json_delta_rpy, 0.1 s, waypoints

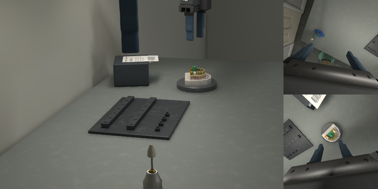R 595 -694 163, 1 1 -100, -59 -81 -2, 50. L 773 72 319, 0 0 -100, 0 -100 0, 110. Base. Camera 762 698 437, 0 -95 -31, -100 1 -4

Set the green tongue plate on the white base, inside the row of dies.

{"right": {"position": {"x": 0.1, "y": -0.5, "z": 4.6}, "rotation": {"roll": 0.0, "pitch": 0.1, "yaw": 0.0}}, "left": {"position": {"x": -0.5, "y": -0.9, "z": 0.5}, "rotation": {"roll": -0.1, "pitch": -0.1, "yaw": 0.0}}, "base": {"forward": 0.2, "left": -0.1, "turn_left": 0.0}}
